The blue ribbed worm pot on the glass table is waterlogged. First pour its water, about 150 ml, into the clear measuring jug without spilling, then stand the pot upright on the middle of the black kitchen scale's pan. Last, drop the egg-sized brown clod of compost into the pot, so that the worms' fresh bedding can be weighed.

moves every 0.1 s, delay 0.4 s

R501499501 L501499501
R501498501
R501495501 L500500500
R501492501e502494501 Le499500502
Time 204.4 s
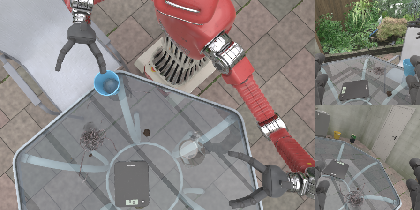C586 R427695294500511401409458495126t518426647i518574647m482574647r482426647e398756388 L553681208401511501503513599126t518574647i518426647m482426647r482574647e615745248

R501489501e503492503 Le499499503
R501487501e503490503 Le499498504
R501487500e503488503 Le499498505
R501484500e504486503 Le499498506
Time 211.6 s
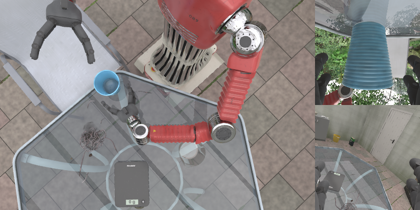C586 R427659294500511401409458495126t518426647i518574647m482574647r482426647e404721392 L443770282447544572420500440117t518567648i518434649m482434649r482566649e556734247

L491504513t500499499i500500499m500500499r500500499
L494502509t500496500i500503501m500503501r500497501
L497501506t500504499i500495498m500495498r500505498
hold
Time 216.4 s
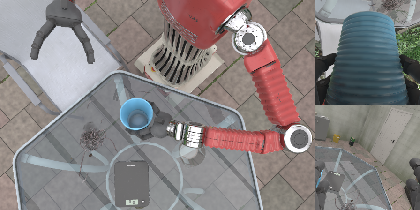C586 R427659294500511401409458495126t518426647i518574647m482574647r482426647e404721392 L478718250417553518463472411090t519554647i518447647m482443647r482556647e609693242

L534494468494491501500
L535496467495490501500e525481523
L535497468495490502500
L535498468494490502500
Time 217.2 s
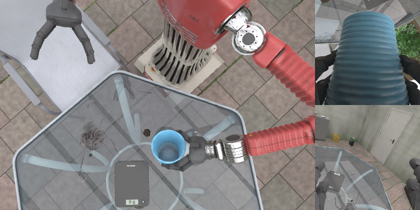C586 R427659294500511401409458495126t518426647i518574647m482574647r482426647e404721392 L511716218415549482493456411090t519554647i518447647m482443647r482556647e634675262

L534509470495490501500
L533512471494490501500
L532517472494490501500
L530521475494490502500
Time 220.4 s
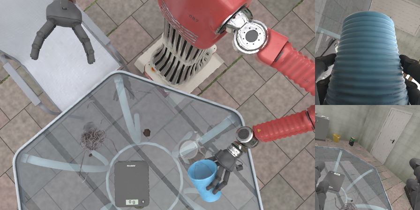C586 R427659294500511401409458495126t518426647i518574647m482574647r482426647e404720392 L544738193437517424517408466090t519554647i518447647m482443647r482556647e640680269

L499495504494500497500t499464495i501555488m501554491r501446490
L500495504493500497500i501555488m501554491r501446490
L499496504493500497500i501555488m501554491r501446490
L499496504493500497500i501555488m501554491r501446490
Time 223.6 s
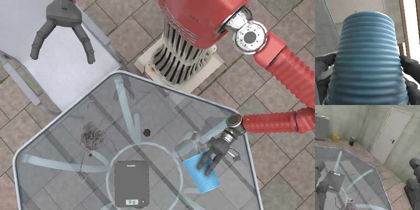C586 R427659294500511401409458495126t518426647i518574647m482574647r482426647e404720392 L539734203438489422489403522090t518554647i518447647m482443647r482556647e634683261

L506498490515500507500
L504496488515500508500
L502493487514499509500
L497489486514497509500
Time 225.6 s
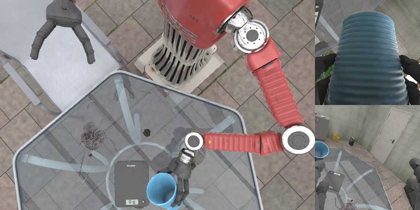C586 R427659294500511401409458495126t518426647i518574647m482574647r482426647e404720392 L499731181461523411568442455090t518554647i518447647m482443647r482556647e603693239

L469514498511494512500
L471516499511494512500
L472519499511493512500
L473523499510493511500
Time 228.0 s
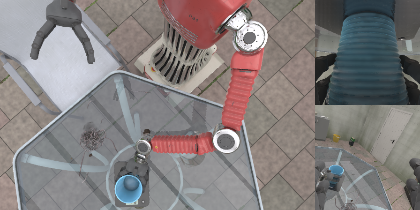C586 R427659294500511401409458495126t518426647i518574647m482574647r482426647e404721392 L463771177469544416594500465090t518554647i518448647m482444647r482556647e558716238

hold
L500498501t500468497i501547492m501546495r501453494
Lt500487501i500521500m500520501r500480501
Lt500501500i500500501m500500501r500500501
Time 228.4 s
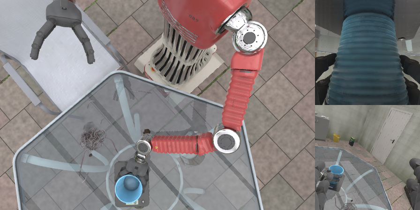C586 R427659294500511401409458495126t518426647i518574647m482574647r482426647e404721392 L463771177469544416594500465090t518554647i518448647m482444647r482556647e558716237

L501498502i500499500r500501500
Lm500499500
Lt499500500i500499500
Lt500501500i500499500m500499500r500501500
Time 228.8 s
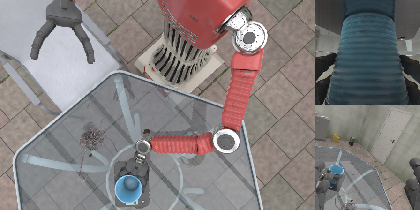C586 R427659294500511401409458495126t518426647i518574647m482574647r482426647e404720392 L463771177469544416594500465093t518556647i518447647m482443647r482558647e558716238

Lt500506500i500494500m500495500r500505500
Lt500509500i500492500m500492500r500509500
Lt500506500i500494500r500506500
Lt500501500m500499500r500502500
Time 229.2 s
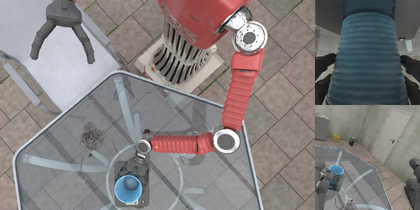C586 R427659294500511401409458495126t518426647i518574647m482574647r482426647e404720392 L463771177469544416594500465097t518558647i518444647m482440647r482560647e558716238

Lr500498500
Lm500503500r500497500
Lm500503500r500497500
hold
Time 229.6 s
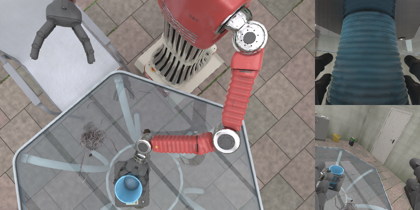C586 R427659294500511401409458495126t518426647i518574647m482574647r482426647e404721392 L463771177469544416594500465111t518565647i518438647m482433647r482567647e558716238

Lt500502500i500496500m500498500r500502500
L502497505t500506500i500493500m500494500r500506500
L504495510t500509500i500491500m500491500r500509500
L508493518t500508500i500492500m500492500r500507500
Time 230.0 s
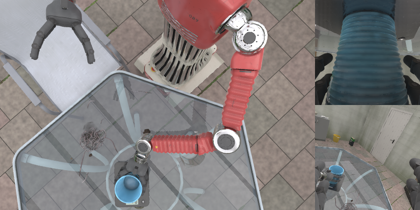C586 R427659294500511401409458495126t518426647i518574647m482574647r482426647e404721392 L463771177469544416594500465110t518564647i518438647m482437647r482564647e558716238

L511491526t500501500i500501500m500501500r500499500
L513488534502501500500t500489500i500507500m500507500r500493500
L515487539503501499500t500486500i500511500m500510500r500490500
L515488543505502497500t500489499i500510499m500510499r500490499e515492497
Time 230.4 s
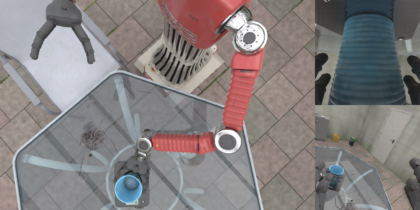C586 R427659294500511401409458495126t518426647i518574647m482574647r482426647e404721392 L465769183469544416594500465126t518573647i518427647m482427647r482573647e561716237

L515491546508503496500t500494499i500510499m500510499r500490499e514489496
L515494546511504495500t500496500i500510500m500510500r500490500e512492497
L515499548512505494500t500496500i500510500m500510500r500490500
L513503549513506494500t500495500i500511500m500511500r500489500
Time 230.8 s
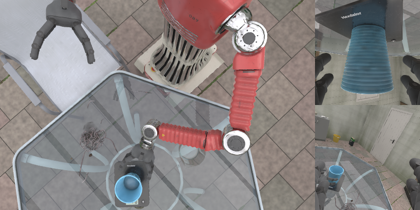C586 R427659294500511401409458495126t518426647i518574647m482574647r482426647e404720392 L471765199468549419593500463105t518559647i518438647m482438647r482562647e568714236

L513507548513505493500t500493500i500511500m500511500r500488500
L511512542512505494500t500492500i500512500m500511500r500488500
L509516535511505495500t500492500i500505500m500510500r500495500
L506515526509503496500t500492500i500505500m500505500r500495500
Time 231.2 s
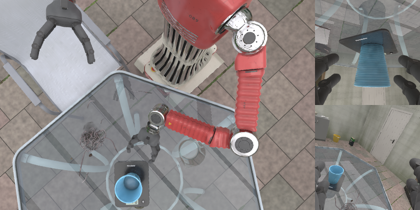C586 R427659294500511401409458495126t518426647i518574647m482574647r482426647e404721392 L477765220467564431590500456087t518554647i518451647m482451647r482549647e573712236

L504511516506502497500t500492500i500504500m500504500r500496500
L502506508t500499500m500503500
Lt500490499i500519497m500519497r500481497
Lt500498500i500501500m500501500r500499500
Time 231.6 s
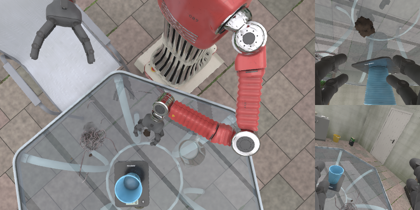C586 R427659294500511401409458495126t518426647i518574647m482574647r482426647e404721392 L481772237469578445587500450066t518542647i518461647m482462647r482539647e574714236

Lt500497500m500496500
hold
L500499500
L500502499
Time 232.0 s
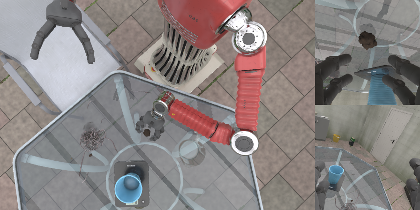C586 R427659294500511401409458495126t518426647i518574647m482574647r482426647e404721392 L481774238469579447586500450048t518536646i518472646m482473646r482528646e573714237

L499506499
L499512498e498502501
L498519496t500499500i500501500m500501500r500499500
L497522495t500496500i500505500m500504500r500495500
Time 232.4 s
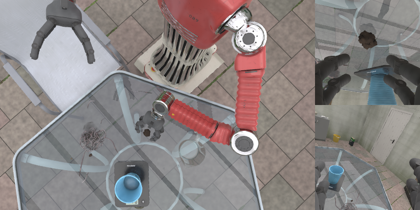C586 R427659294500511401409458495126t518426647i518574647m482574647r482426647e404721392 L481774238469579447586500450056t518536646i518464647m482464646r482536647e573714237

L498523496t500495500m500505500
L498518498t500495500i500505500m500505500r500495500
L499513499t500495500i500504500m500505500r500496500
L500508500t500497499i500505499r500495499
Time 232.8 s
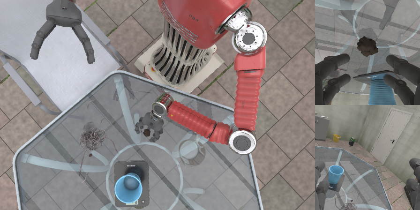C586 R427659294500511401409458495126t518426647i518574647m482574647r482426647e404720392 L480782236469579447587500450053t518535646i518466647m482465646r482534647e572717238

L501504500t500495499i500508499m500507499r500492499
Li500508499m500507499
Lt500496500r500495499
Lt500496500i500506499m500504499r500496499
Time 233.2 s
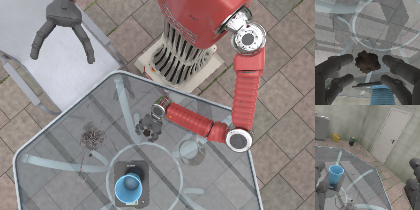C586 R427659294500511401409458495126t518426647i518574647m482574647r482426647e404720392 L479788235468578447586501450042t518529646i518471646m482471646r482529646e571720239

Li500505499m500503499r500496499
Lt501496500i500505500m500503500
hold
hold
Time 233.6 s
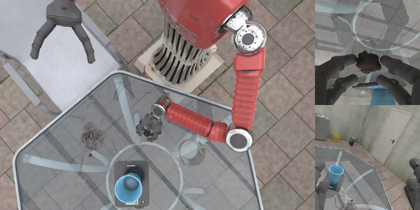C586 R427659294500511401409458495126t518426647i518574647m482574647r482426647e404721392 L479788235468578447586501450033t518526646i518477645m482478645r482522645e571720239

Lt501495499i500504500m500502500r500498500
L501502500
L501498500
L501490500t500495499i500505499r500498500
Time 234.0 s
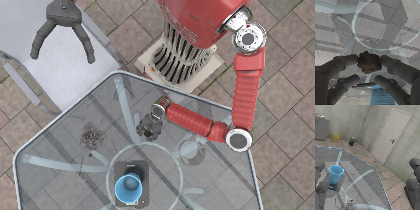C586 R427659295500511401409458495126t518426647i518574647m482574647r482426647e404721392 L479788235469578446586500450030t518525646i518479645m482480645r482519645e571720239

L500477498500501500500r500499500
L499465496t500497500i500505499r500500501
L498457492501501500500e503477492
L496454488501502500500r500501500
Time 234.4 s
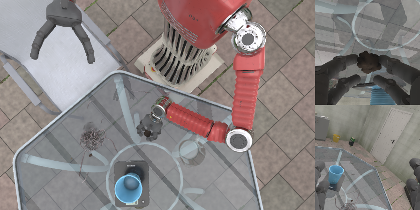C586 R427659294500511401409458495126t518426647i518574647m482574647r482426647e404721392 L479786235469579447586500450029t518523646i518478646m482482645r482517645e572719238

L495452481
L494456477500502499500
L492459470500502499500
L490465467
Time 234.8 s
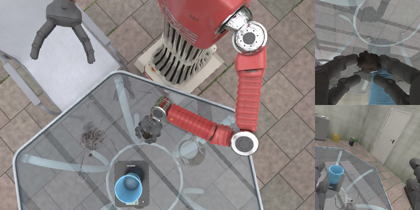C586 R427659294500511401409458495126t518426647i518574647m482574647r482426647e404720392 L478770231468579448585501448029t518524647i518479646m482482645r482517646e574710235

L489469462501501500500
L488475459501502500500
L487480455500502500500
L487486455500502500500e489491498
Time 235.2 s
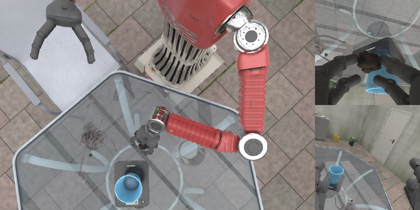C586 R427659294500511401409458495126t518426647i518574647m482574647r482426647e404720392 L474753219467580449584500446029t518524647i518479646m482482645r482518645e574702233

L486493453500502500500i501504499e484492498
L487501455i501504499e484500500
L488509458500502500500i502504499e481505501
L490516465i502505499e482506502
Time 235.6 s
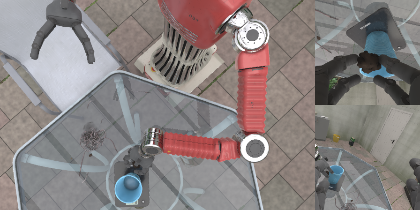C586 R427659294500511401409458495126t518426647i518574647m482574647r482426647e404720392 L469744199466581451582500443029t518524647i518479646m482482645r482518645e571697232

L493518473t500495499i502507499m500502500r500498500
L495517483t500494498i502507498r500497499
L498512492499501500500i502507498r500497500
L500506497t500495499i502506498r500499500
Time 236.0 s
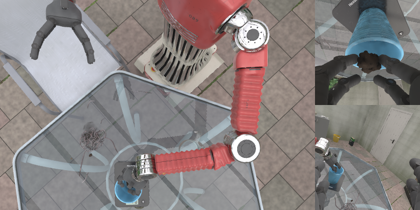C586 R427659294500511401409458495126t518426647i518574647m482574647r482426647e404720392 L463748181465581453581501441029t518524647i518479646m482482645r482518645e563698232

L501502500500500500500t500496499i502505498m500499500r500501500
Li502506498r500501500
Li502505499
Li502505499
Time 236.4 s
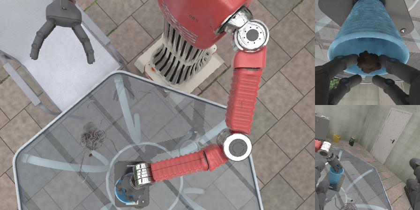C586 R427659294500511401409458495126t518426647i518574647m482574647r482426647e404720392 L462754175465581453580500441028t518523646i518479646m482484645r482515645e559700233

Lt500498499i501503499
Lt500499500i500501500
Lt500501500i500500499
Li500499500m500499500r500501500
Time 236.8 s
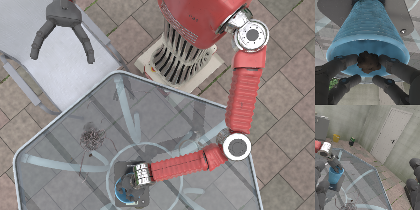C586 R427659294500511401409458495126t518426647i518574647m482574647r482426647e404720392 L462754175465581453581500441028t518523647i518479646m482483645r482516645e559700233

Lt500501500m500498500r500502500
Lt500501500i500499500m500498500r500502500
Lt500504500i500496500m500496500r500505500
Lt500507500i500492500m500490501r500511501
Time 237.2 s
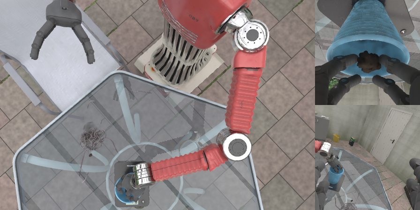C586 R427659294500511401409458495126t518426647i518574647m482574647r482426647e404720392 L462754175465581453581500441031t518525647i518478646m482482645r482516645e559700233

Lt500506500i500492500m500489501r500512501
Lm500491501r500510501
hold
L500499501i500497501r500503501
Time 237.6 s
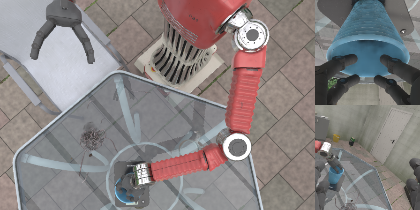C586 R427659294500511401409458495126t518426647i518574647m482574647r482426647e404720392 L462754175465581453581500441042t518530647i518472646m482475646r482524645e559700233

L500497501t500502500i500495501m500497500r500503501
L500491502t500505499i500491500m500494500r500506500
L501481503t500502500i500494500m500497500r500502500
L504470504t500504500i500495500m500495500r500504500
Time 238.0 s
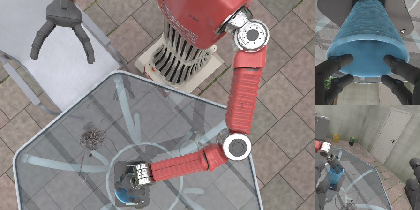C586 R427659294500511401409458495126t518426647i518574647m482574647r482426647e404720392 L462754175465581453581500441047t518532647i518470646m482469646r482532646e559700233

L508462509t500506500i500495500m500493500r500506500
L514458516t500509500i500492500m500490500r500510500
L518461523t500510500i500490500m500489500r500511500
L521467527t500511500i500489500m500489500r500512500
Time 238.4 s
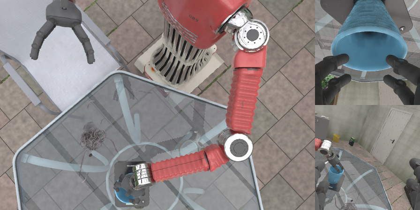C586 R427659294500511401409458495126t518426647i518574647m482574647r482426647e404720392 L462747176465581453581500441057t518536647i518463647m482465646r482535647e560698232

L520476526t500511500i500489500m500489500r500511500e522488499
L516484520t500511500i500489500m500489500r500511500
L510492513t500511500i500489500m500489500r500511500
L504496506t500511500i500488500m500488500r500512500
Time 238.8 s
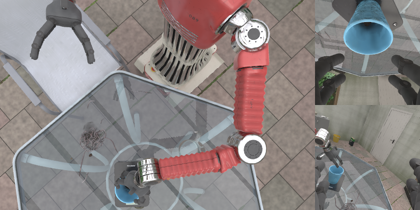C586 R427659294500511401409458495126t518426647i518574647m482574647r482426647e404720392 L469731185465581453581500441079t518548647i518453647m482453647r482547647e570692231

Lt500511500i500488500m500488500r500512500
Li500489500m500489500r500511500
Lt500508500i500492500m500492500r500508500
hold
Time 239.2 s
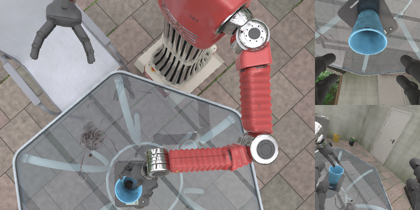C586 R427659294500511401409458495126t518426647i518574647m482574647r482426647e404721392 L474727192465581453581500441108t518562647i518439647m482439647r482561647e575689232

hold
hold
hold
hold
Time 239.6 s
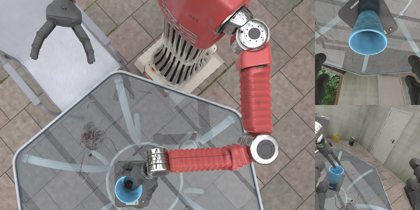C586 R427659294500511401409458495126t518426647i518574647m482574647r482426647e404721392 L474727191465581453581500441126t518574647i518426647m482426647r482574647e575689231

hold
hold
hold
hold
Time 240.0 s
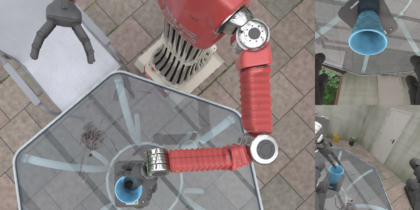C586 R427659294500511401409458495126t518426647i518574647m482574647r482426647e404721392 L474727191465581453581500441126t518574647i518426647m482426647r482574647e575689231

hold
hold
hold
hold
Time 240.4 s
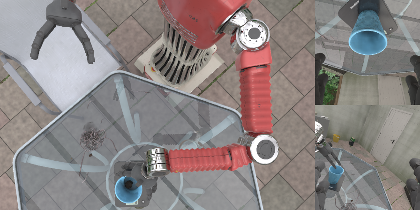C586 R427659294500511401409458495126t518426647i518574647m482574647r482426647e404721392 L474727191465581453581500441126t518574647i518426647m482426647r482574647e575689231

hold
hold
hold
hold
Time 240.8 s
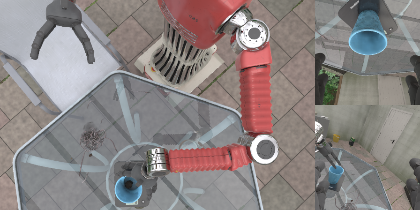C586 R427659294500511401409458495126t518426647i518574647m482574647r482426647e404721392 L474727191465581453581500441126t518574647i518426647m482426647r482574647e575689231

hold
hold
hold
hold
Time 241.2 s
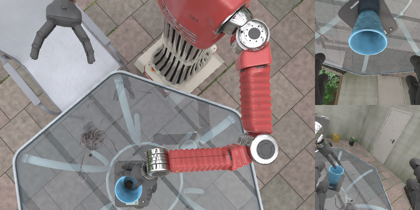C586 R427659294500511401409458495126t518426647i518574647m482574647r482426647e404721392 L474727191465581453581500441126t518574647i518426647m482426647r482574647e575689231

done
